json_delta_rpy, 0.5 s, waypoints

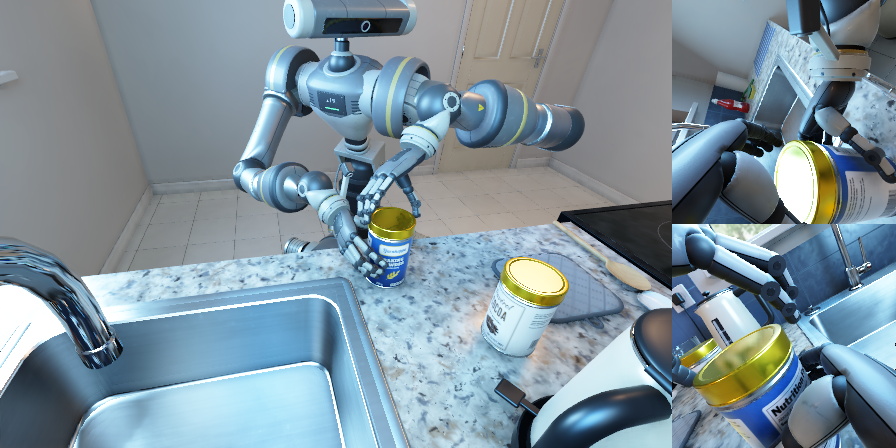R 552 335 973, -28 90 -34, 95 30 0, 81, tips 13 -15 101, 18 93 103, 3 94 103, -10 94 100, -23 88 85. L 551 337 1043, 30 34 -89, -79 62 -3, 81, tips 12 7 103, 17 -91 102, 4 -94 101, -10 -96 99, -24 -93 82. Camera 1014 513 1343, -71 -44 -55, -54 84 2

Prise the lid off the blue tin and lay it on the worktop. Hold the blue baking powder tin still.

{"right": {"position": {"x": -1.4, "y": 6.2, "z": -3.3}, "rotation": {"roll": 0.0, "pitch": 0.0, "yaw": -0.1}, "grip": 0.95, "thumb": {"thumb_x": 0.0, "thumb_y": 8.2, "thumb_z": 2.7}, "index": {"index_x": -0.1, "index_y": -6.1, "index_z": 1.8}, "middle": {"middle_x": 0.0, "middle_y": -12.0, "middle_z": 1.7}, "ring": {"ring_x": 0.0, "ring_y": -11.9, "ring_z": 2.5}, "little": {"little_x": 0.0, "little_y": -8.7, "little_z": 5.2}}, "left": {"position": {"x": -0.4, "y": 0.0, "z": -12.2}, "rotation": {"roll": -0.1, "pitch": 0.0, "yaw": -0.5}, "thumb": {"thumb_x": 0.4, "thumb_y": 8.7, "thumb_z": -2.6}, "index": {"index_x": 0.8, "index_y": -3.9, "index_z": -1.2}, "middle": {"middle_x": 0.0, "middle_y": 12.0, "middle_z": 3.9}, "ring": {"ring_x": 0.0, "ring_y": 13.6, "ring_z": 2.6}, "little": {"little_x": -0.1, "little_y": 12.0, "little_z": 7.6}}}
